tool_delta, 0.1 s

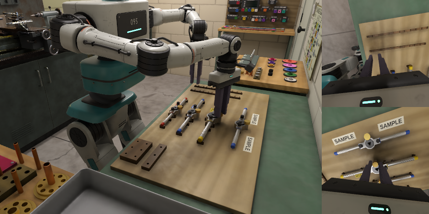R 228 418 795, 0 100 0, -76 0 -65, 26. L 171 405 1107, 0 100 0, 90 0 -43, 21. Base. Camera 483, 0 45 90, 100 0 0

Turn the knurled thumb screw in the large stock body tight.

R500500500500500447500 L500500500 B500500500
